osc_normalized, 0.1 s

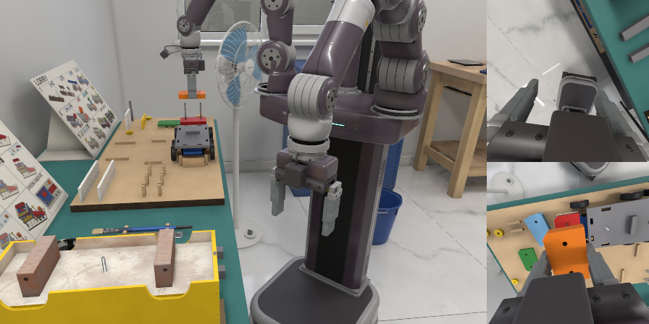R 147 -477 189, 0 -1 -100, 69 72 -1, 57. L 524 184 124, 0 0 -100, 0 -100 0, 94. Base. Camera 1049 458 483, -72 -57 -40, -62 79 1

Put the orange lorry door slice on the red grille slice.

[0.001, 0.003, -0.008, 0.000, 0.000, 0.000, 0.00, -0.001, -0.002, 0.001, 0.000, 0.000, 0.000, -1.00, 0.000, 0.000, 0.000]
